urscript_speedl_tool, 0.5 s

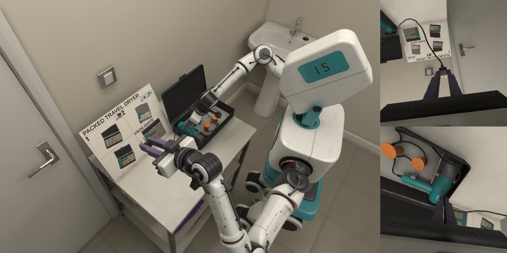R 5 1006 816, -38 91 16, -39 0 -92, 3. L -124 655 454, -69 44 58, -64 0 -77, 23. Base. Camera 1106, 2 78 63, 100 -2 0

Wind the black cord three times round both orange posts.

speedl(in_tool([0.057, -0.109, -0.002, 0.24, 0.05, 0.55]), a=5) # right
rq_move(254) # right
speedl(in_tool([-0.013, -0.090, 0.000, 0.06, 0.02, 0.02]), a=5) # left
rq_move(255) # left
set_base([0.000, 0.000, 0.000])
